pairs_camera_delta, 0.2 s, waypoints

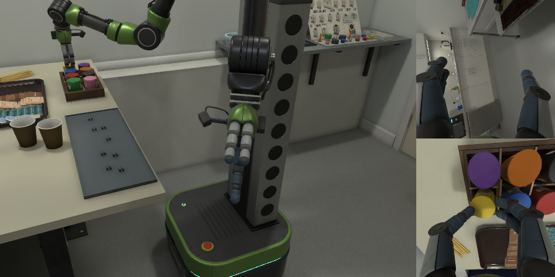R -590 -323 1475, -2 87 50, 46 45 -77, 37, tips 0 -28 146, 12 26 146, -12 26 147. L 48 67 599, -15 83 -54, 5 55 83, 126, tips 0 75 145, 12 -74 147, -12 -74 147. Base. Camera 1306, 3 -87 -50

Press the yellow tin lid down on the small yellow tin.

R: position x=+0 y=-11 z=-6 grip=+1 thumb thumb_x=+0 thumb_y=+0 thumb_z=+0 index index_x=+0 index_y=+0 index_z=+0 middle middle_x=+0 middle_y=+0 middle_z=+0 | L: position x=+0 y=+0 z=+0 | base forward=+0 left=+0 turn_left=+0.0
